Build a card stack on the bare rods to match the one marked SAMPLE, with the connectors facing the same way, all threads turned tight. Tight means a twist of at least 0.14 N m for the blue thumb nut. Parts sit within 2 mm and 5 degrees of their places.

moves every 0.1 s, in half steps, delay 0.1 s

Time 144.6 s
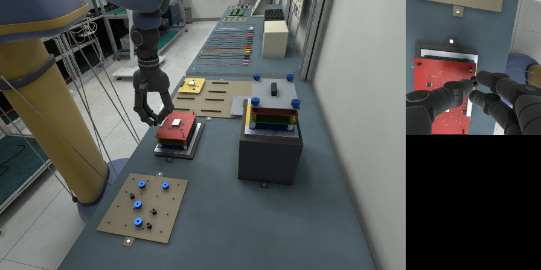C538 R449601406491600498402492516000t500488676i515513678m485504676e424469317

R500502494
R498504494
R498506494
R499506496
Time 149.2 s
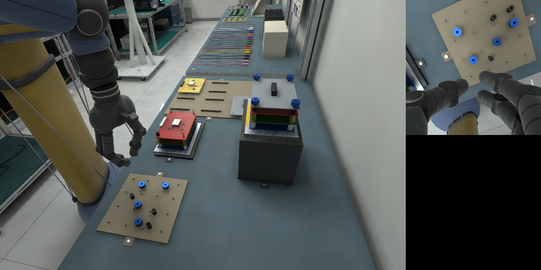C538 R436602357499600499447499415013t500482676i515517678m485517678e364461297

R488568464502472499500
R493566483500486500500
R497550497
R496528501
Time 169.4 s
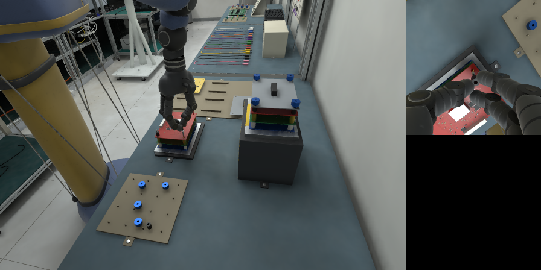C538 R471602400496600493419493441000t500490677i515514679m485505676e430469321

R502506499
R500506500
R499508503
R497508503
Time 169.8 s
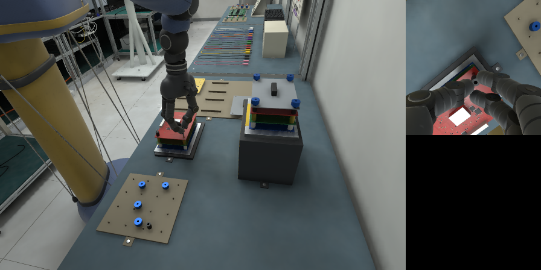C538 R471605400496600494419493442000t500490677i515514679m485505676e429470321

R497508503
R498508501
R498506501
R498506501
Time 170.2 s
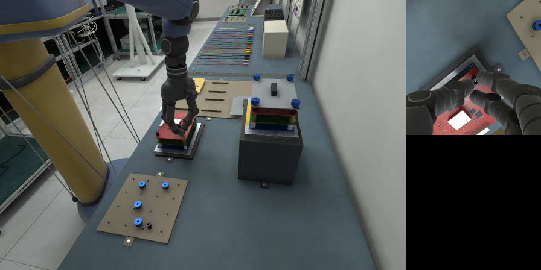C538 R471607400496600494419493441000t500490677i515514679m485505676e430471321

R499508503
R499508503
R496508501
R496508501
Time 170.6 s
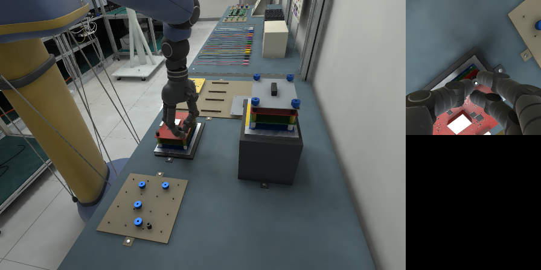C538 R471609400496600494419493441000t500490677i515514679m485505676e430472321

R497506503
R499502503
hold
hold
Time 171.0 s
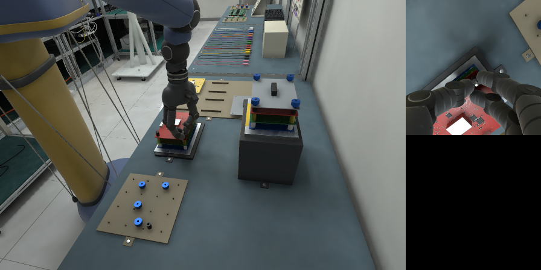C538 R471610400496600494419493442000t500490677i515514679m485505676e430472322

hold
Rt500502499i500494498
Rt500501500i500499500
Rt500499500i500502500m500502500
Rt500497500i500503500m500503500
Rt500496499i500504499m500505500
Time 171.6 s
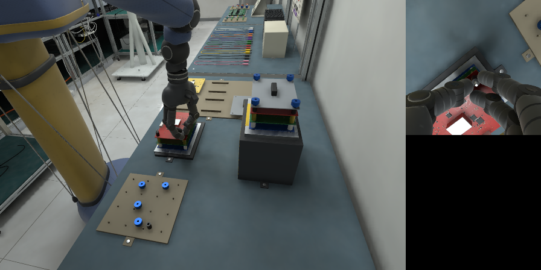C538 R471610400496600494419493442001t500488677i515516679m485507676e430472322

Rt500493500i500504500m500507501
Rt500495500i500502499m500507501
Ri500499500m500506502
Rm500504501
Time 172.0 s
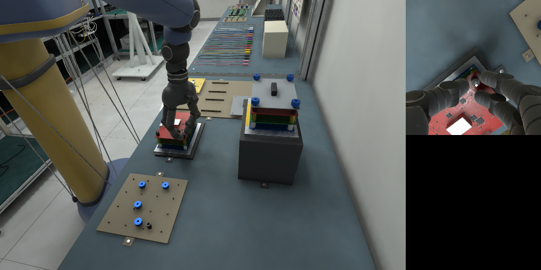C538 R471610400496600494419493442012t500482677i515519678m485514677e430472322

Ri500498500m500503501
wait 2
R498478501
R497460497500506500500e485480486
R491448473500528500500e461472471
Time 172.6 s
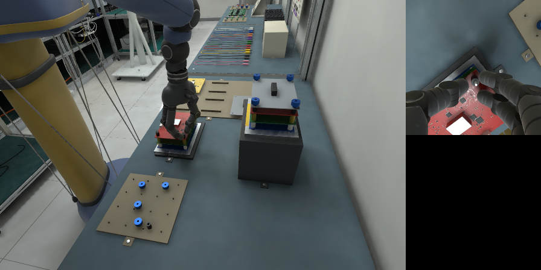C538 R471608399496600494419493442012t500482677i515517678m485517678e429470320

R485448446500552500500e430476453
R477466421501572497500e407482446
R475488405501588497500e397490447
R475496397501596497500e392492451
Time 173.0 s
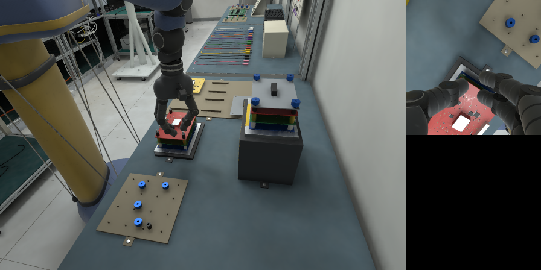C538 R468600386495600497402495482012t500482677i515517678m485517678e411466310

R474498399499594498500e395488456
R474498401499594498500
R474496401499594496500
R472496402497594497500
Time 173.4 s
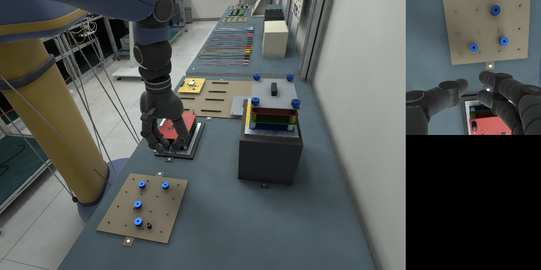C538 R463600363496600501414496552012t500482677i515517678m485517678e388464301

R474496401497594497500
R474498399497594497500
R474500399497592497500
R475518411497584499500
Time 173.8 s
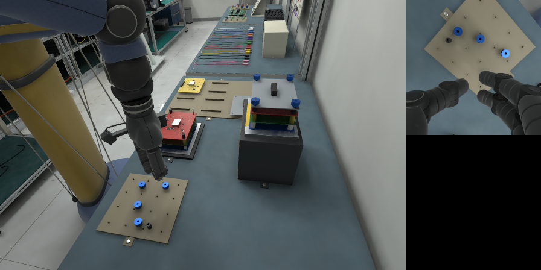C538 R458600341499600502469498595012t500482677i515517678m485517678e370461297

R478540427497572499500
R488558451496548499500
R492568475497526499500
R497560490497510499500
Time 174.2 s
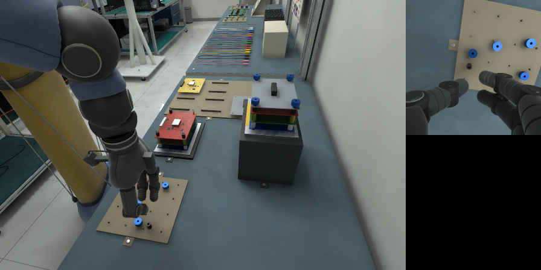C538 R455610326500600501515499599013t500482677i515517678m485517678e370462297

R495542497
R495520504499500498500
hold
R497496503
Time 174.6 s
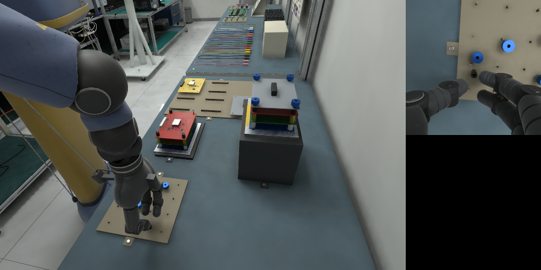C538 R454619325500600500518500598013t500482677i515517678m485517678e373463298

hold
hold
hold
hold
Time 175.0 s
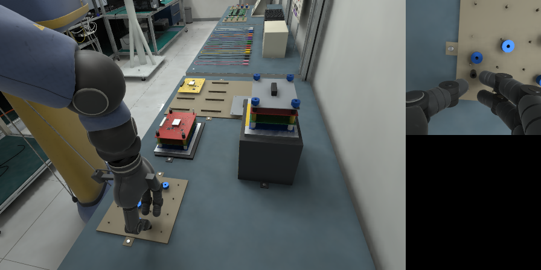C538 R454619325501600500518500598013t500482677i515517678m485517678e373463298

R501496502
hold
hold
hold
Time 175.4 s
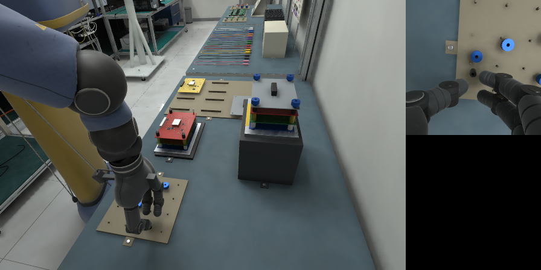C538 R454618325501600500518500598013t500482677i515517678m485517678e373463298

R496504501
R496514501
R496522501
R496526501
R496522501
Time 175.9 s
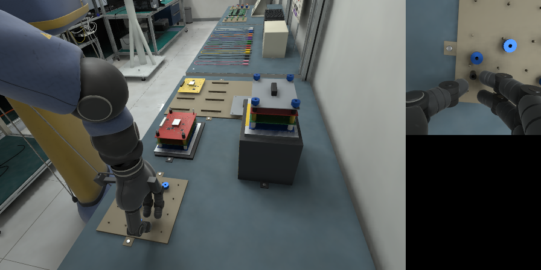C538 R454623325500600500518500598013t500482677i515517678m485517678e376465298

R499516503
hold
R496500501
Rt500504500i500495500m500496500
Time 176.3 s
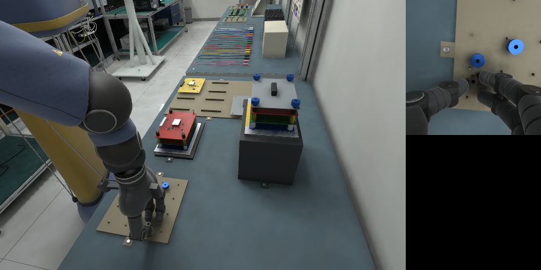C538 R454626325500600500518500598013t500482677i515517678m485517678e377465299

Rt500505500i500494500
Rt500505500i500494500m500495500
Rt500505500i500494500m500495500
Rt500499500i500499499m500495500
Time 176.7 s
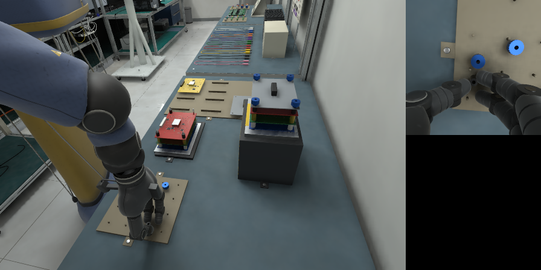C538 R454626325501600500518500598004t500486677i515513679m485512678e377465299

Rt500499500m500495500
Rt500504498i500495498m500500499
Rt500508497i500494498m500499498
Rt500510496i500492498m500497498
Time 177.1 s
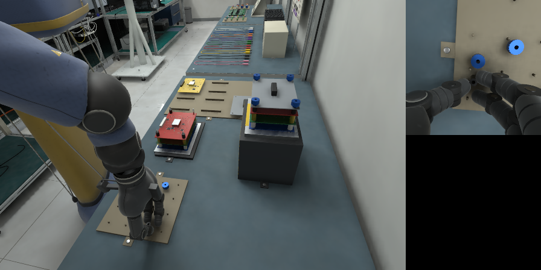C538 R454626325501600500518500598002t500486677i515512678m485508677e377465299

Ri500491497
hold
Rt500506498i500489496
hold
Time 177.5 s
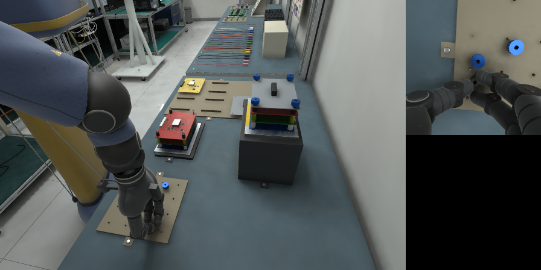C538 R454626325501600500518500598000t500489676i515513679m485505676e377465299

hold
hold
hold
R496496501
hold
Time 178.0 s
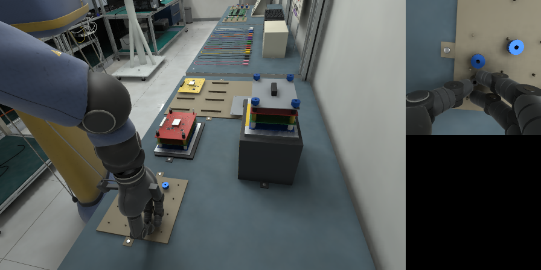C538 R454626325501600500518500598000t500488676i515513679m485505676e377465299

hold
hold
R499480503
R499460503
R499440504
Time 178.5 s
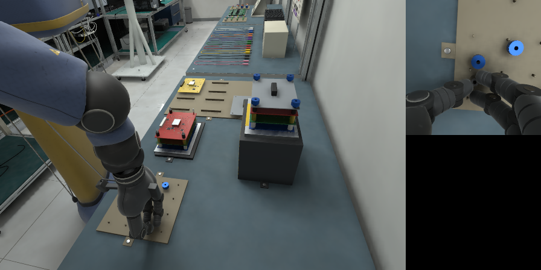C538 R454624325501600500518500598000t500488676i515513679m485505676e374464298

R501426510
R504424526
R511430547501500502500
R518446568
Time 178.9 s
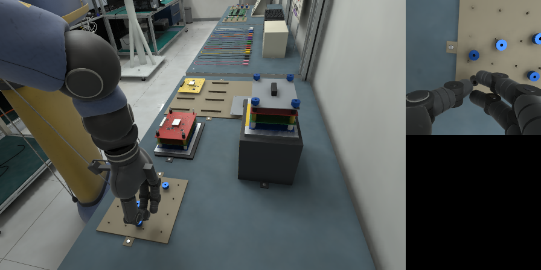C538 R455609329501600500518500598000t500488676i515513679m485505676e369461297

R525460582503500501500
R525474591
R525482595503500503500e562510509
R524490599503498503500e572508514
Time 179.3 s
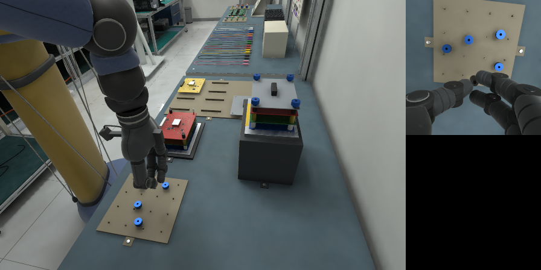C538 R460602347501600501518499598000t500488676i515513679m485505676e378463299

R527494603e577510517
R525498601503500501500e576512520
R526496601504500501500e577510523
R524496599
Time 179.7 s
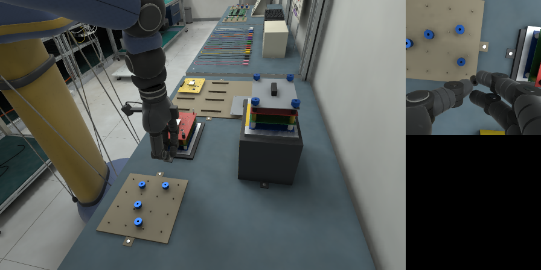C538 R465601368499600503517497598000t500488676i515513679m485505676e396465304

R525496603503498501500
R525498601503500501500
R526498601504500501500
R527496603e578512540
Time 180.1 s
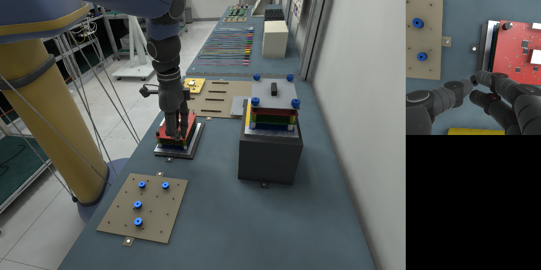C538 R471601390498600505517495598000t500488676i515513679m485505676e414468311

R525496603504500501500e580512546
R525498601e579510548
R526498599
R525496597503498501500
